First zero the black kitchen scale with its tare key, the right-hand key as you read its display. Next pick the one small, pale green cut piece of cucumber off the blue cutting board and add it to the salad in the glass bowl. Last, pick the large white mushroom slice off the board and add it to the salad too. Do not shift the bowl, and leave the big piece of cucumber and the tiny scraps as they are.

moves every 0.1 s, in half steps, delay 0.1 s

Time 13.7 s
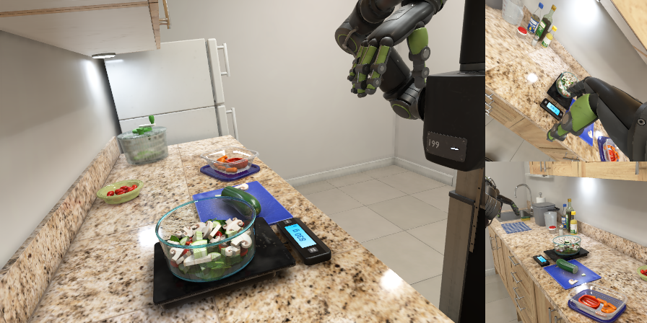C517 R560516376500600500403500474084t516498613i525600610m507602614r489602610l471598591e576489460

hold
Rt506503501i500503499m500501500
Rt532522500i501508497m500508498r500503499
Rt551547488i502520488m499521491r498513494l497504498
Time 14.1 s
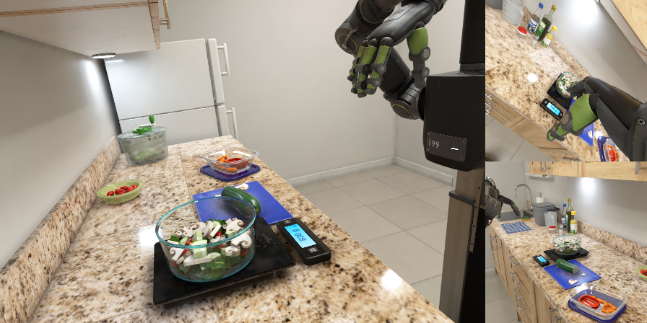C517 R560516376500600500403500474084t517498614i525601610m507602614r489602610l471598591e576489460

Rt546568470i503526481m499527486r496521487l494508495
Rt514574458i503523481m498525484r494525481l490513489
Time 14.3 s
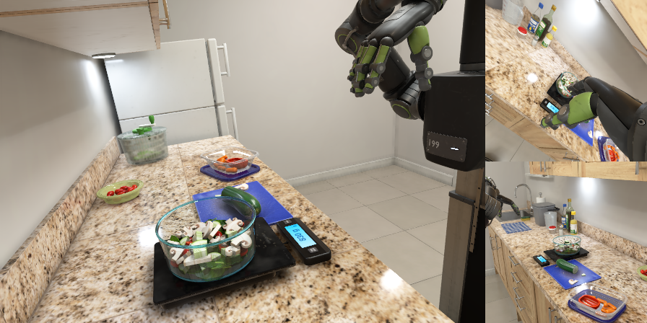C517 R560516376500600500403500474078t546516614i526608606m506611612r488606608l470598590e576489460

Rt490555466m499515489l490513487
R502500500i501505495m499508493l494506494
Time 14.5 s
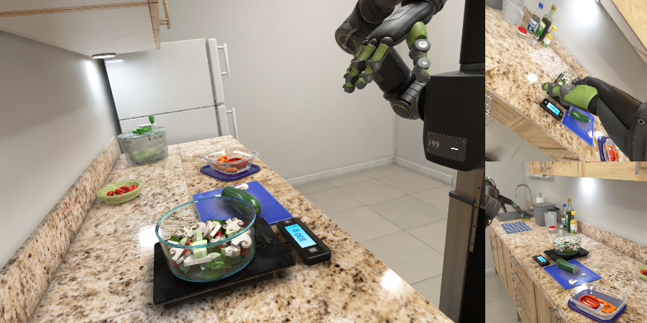C517 R560516376500600500403500474048t575562589i528624596m506629602r485619600l465605586e576489460

Rt490509495i499500500m500504496r498505495
Rt493497504i494481514m499484510r499496502
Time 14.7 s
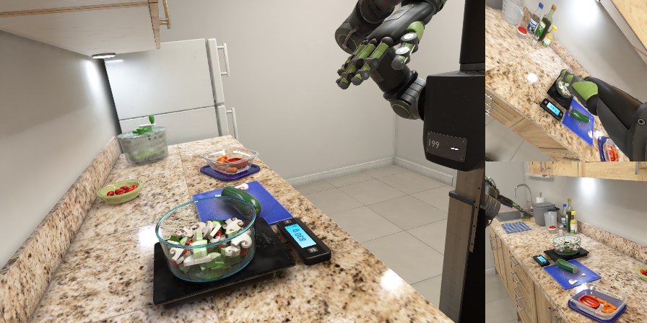C517 R560516376500600500403500474027t562589572i528628591m505635597r483627594l460612579e576489460

R500498498t491485510i492453521m499440512r501459514l502480512
Rt483474510i494436515m501418486r505426497l508448509
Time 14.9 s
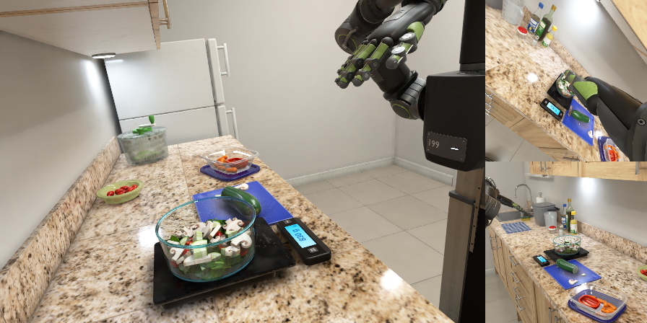C517 R560516376500600500403500474023t558590572i526623596m505634598r482628593l459611580e576489460

Rt474466504i498450505m502436466r506428467l513437485
Rt474469499i500473498m502470467r504459457l511454469
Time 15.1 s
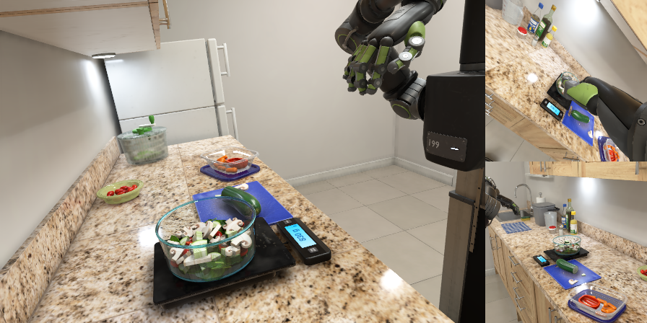C517 R560516376500600500403500474000t550579579i520584613m504580608r484587608l462589592e576489460

Rt481479495l508482470
Rt491491496m500498494l503497487
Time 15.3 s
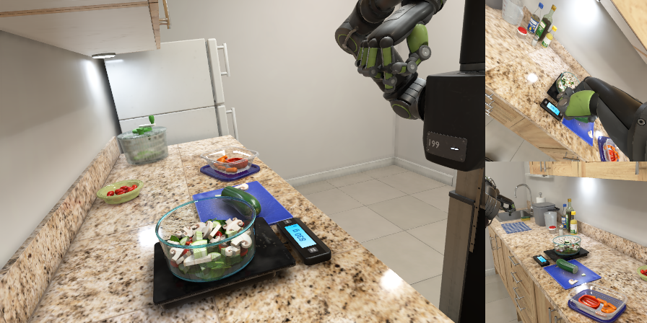C517 R560516376500600500403500474000t533558581i520559612m506552578r487548574l470546574e576489460

Rt494497496i501496499m500499495r500500497l501499495
R491512505t499499498l500500497
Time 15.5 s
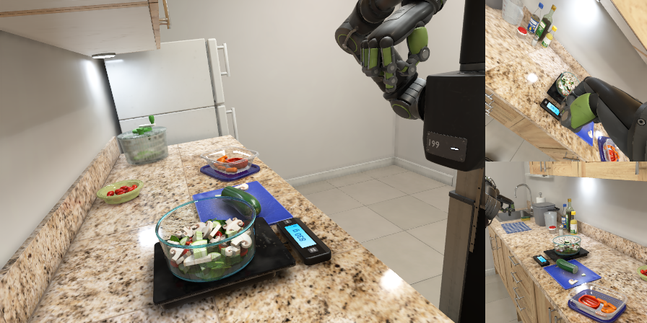C517 R560516376500600500403500474000t525548578i520558611m506550574r488546565l473543561e576489460

R474530516t499499498
R453550528
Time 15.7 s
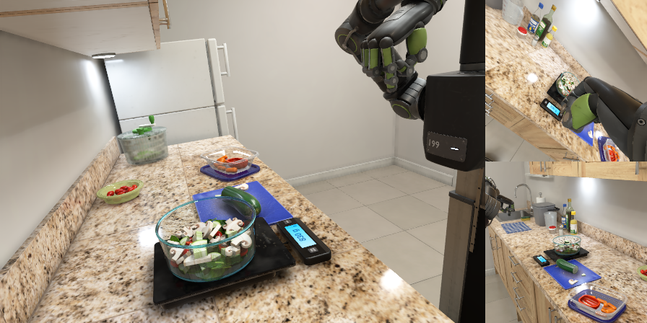C517 R560517376500600500403500474000t524547577i520556611m506550571r488547564l473543559e576489460

R437566534i500497499
R428574540e466538547
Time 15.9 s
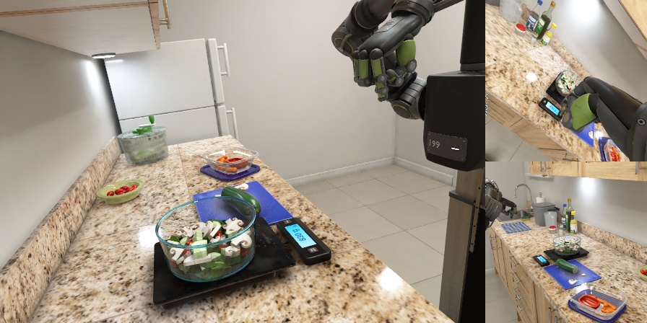C517 R555522378500600500403500474000t523547576i521556611m506550571r488547564l473543558e574491463

R426578539e468542547
R428578540e472542544
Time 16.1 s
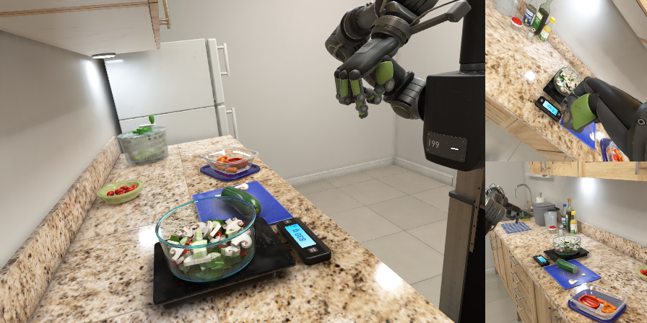C517 R548529382500600500403500474000t523547576i521554610m506550571r488547564l473543558e570494468

R428578540e478540542
R430578540e480540538
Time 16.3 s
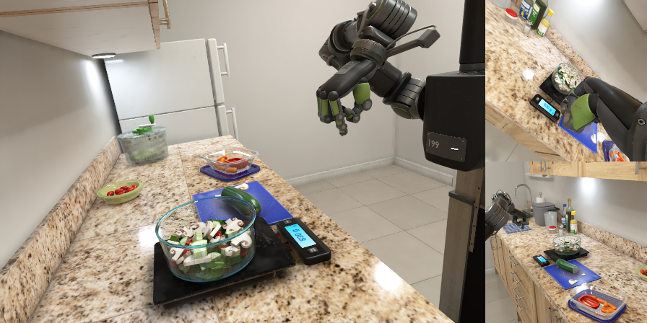C517 R540537386501600500403500474000t523547576i521553610m506550571r488547564l473543558e567499473

R430580540e483542537
R432582538e483542531
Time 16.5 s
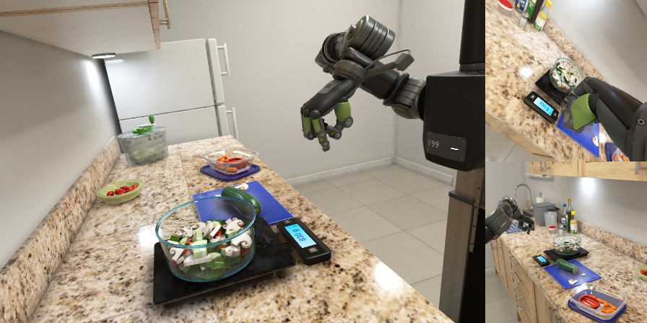C517 R533545390501600500403500474000t523546576i521553610m506550571r488547564l473543558e565503477

R434586536e486540527
R443588531e486540521
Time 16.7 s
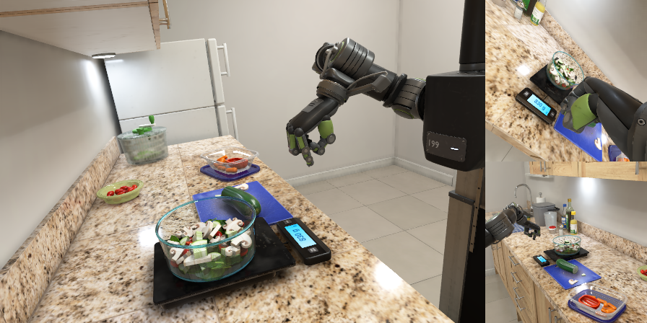C517 R526553394501600500403501474000t523546576i521553610m506550571r488547564l473543558e563507480

R453584526e489536515
R466572519e491528509
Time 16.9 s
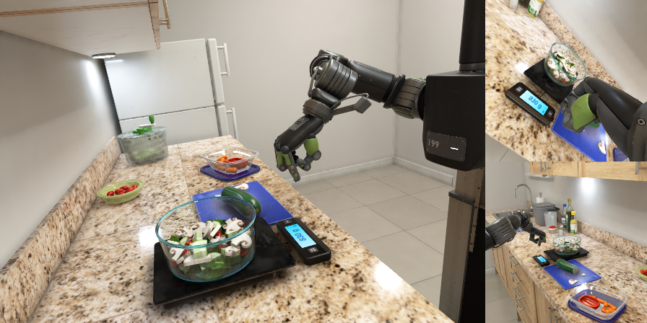C517 R520562398501600500403501474000t523546576i521553610m506550571r488547564l473543558e562511482

R479552512e493520505
R491530505e496512502
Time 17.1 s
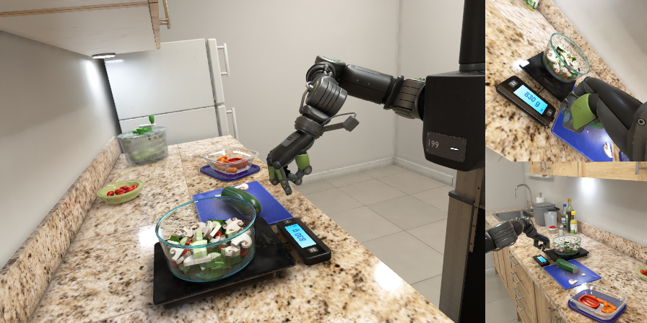C517 R516570400501600500403501474000t523546576i521553610m506550571r488547564l473543558e561514483

Re498506500
R502500498
